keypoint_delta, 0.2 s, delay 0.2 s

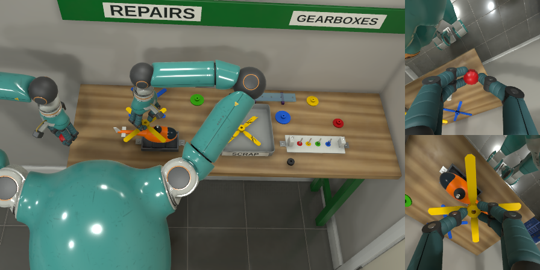R -102 1197 779, 0 100 0, -70 0 -72, 17, tips 0 -17 145, 12 16 147, -12 17 147. L -348 1166 692, 1 100 1, -87 0 50, 17, tips 0 17 144, 12 -16 146, -12 -17 146. Base. Camera 1342, 6 85 52, 100 -7 0

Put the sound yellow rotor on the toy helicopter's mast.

R509500492492501487512501507t500511496i500492497m500491497 L500501500513499493487499508t500474487i500520492m500523490 B500500500
